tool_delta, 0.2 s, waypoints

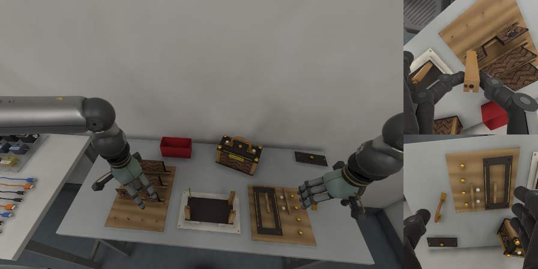R 375 559 227, 0 100 1, -100 -1 9, 108, tips 0 -64 145, 23 62 147, 0 62 147, -23 62 147. L -229 585 291, 0 100 -1, -71 0 70, 11, tips 0 16 144, 23 -78 145, 0 -13 146, -23 -82 144. Base. Camera 829, 0 75 66, 100 0 0

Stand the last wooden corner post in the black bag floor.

R500500500500500500501t500500500i500500500m500500500r500500500 L472482500500499518489t500480491i500500500m500529484r500500500 B500500500
